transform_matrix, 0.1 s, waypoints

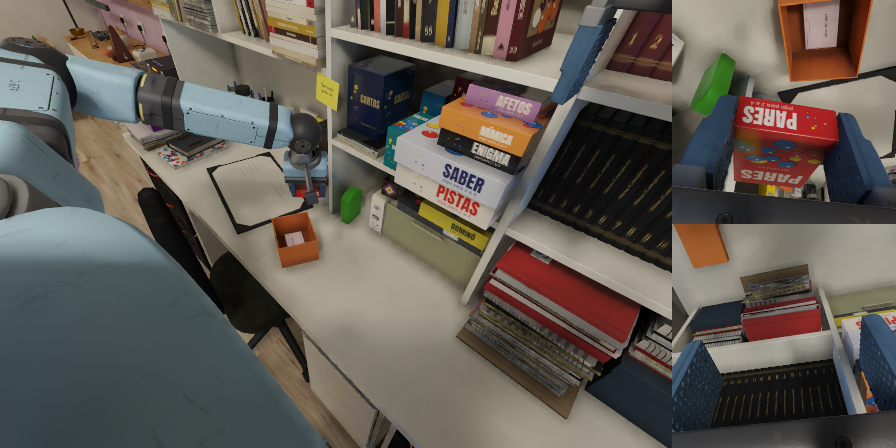R 429 59 655, 0 0 -100, 0 100 0, 94. L 494 540 290, 18 19 -96, -71 70 1, 59. Camera 125 60 737, 51 53 -68, 72 -69 0
right matrix: -1.000 0.001 0.000 0.429 0.001 1.000 0.000 0.059 0.000 0.000 -1.000 0.655; gripper: 0.094
left matrix: -0.678 -0.713 0.180 0.494 -0.687 0.701 0.191 0.540 -0.262 0.006 -0.965 0.290; gripper: 0.059

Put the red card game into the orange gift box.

left matrix: -0.512 -0.848 0.134 0.485 -0.818 0.530 0.223 0.589 -0.260 0.004 -0.965 0.242; gripper: 0.049
